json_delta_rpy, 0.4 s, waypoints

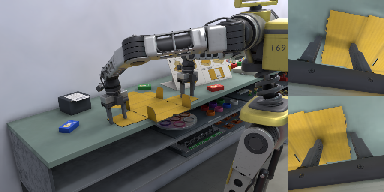R 409 -142 16, 1 7 -100, -26 -96 -7, 60. L 521 278 16, -2 -7 -100, -26 -96 7, 60. Base. Camera -286 1100 487, 59 -74 -31, -80 -60 -7

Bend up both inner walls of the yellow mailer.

{"right": {"position": {"x": 3.0, "y": 11.0, "z": -3.8}, "rotation": {"roll": 0.1, "pitch": -0.1, "yaw": 0.0}}, "left": {"position": {"x": -2.6, "y": -10.3, "z": -3.1}, "rotation": {"roll": 0.2, "pitch": -0.2, "yaw": 0.1}}, "base": {"forward": -0.1, "left": 0.0, "turn_left": 0.0}}
